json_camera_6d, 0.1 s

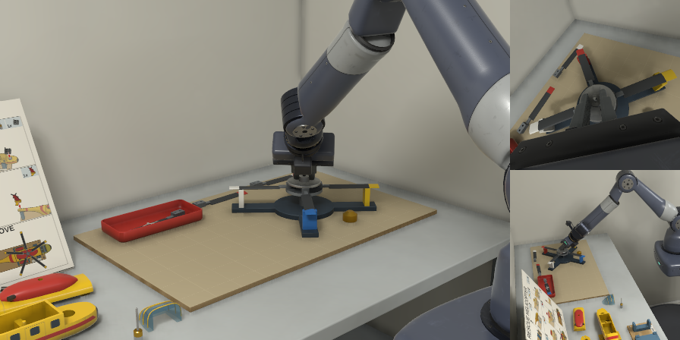R 96 5 1435, 7 46 89, 100 3 -9, 18. Base. Camera 533, -1 -95 -31
{"arm": {"position": [0.096, 0.005, 1.435], "rotation": [0.071, -0.888, 0.454, 0.995, 0.031, -0.093], "gripper": 0.018}, "base": [0.000, 0.000, 0.000]}

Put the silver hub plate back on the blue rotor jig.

{"arm": {"position": [0.096, 0.005, 1.436], "rotation": [0.071, -0.888, 0.454, 0.995, 0.032, -0.094], "gripper": 0.029}, "base": [0.000, 0.000, 0.000]}
